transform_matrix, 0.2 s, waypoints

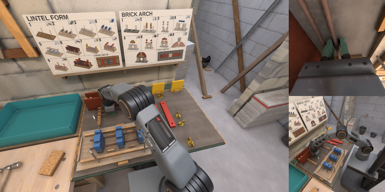R 553 261 40, 0 1 -100, -100 -1 0, 21. Base. Head -12 44. Camera 20 150 677, 70 -15 -69, -21 -98 0
matrix: 0.010 -1.000 0.003 0.553 -1.000 -0.010 0.005 0.261 -0.005 -0.003 -1.000 0.040; gripper: 0.021
base: 0.000 0.000 0.000
head: -0.209 0.767

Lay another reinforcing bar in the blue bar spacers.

matrix: 0.010 -1.000 0.003 0.553 -1.000 -0.010 0.005 0.261 -0.005 -0.004 -1.000 0.040; gripper: 0.000
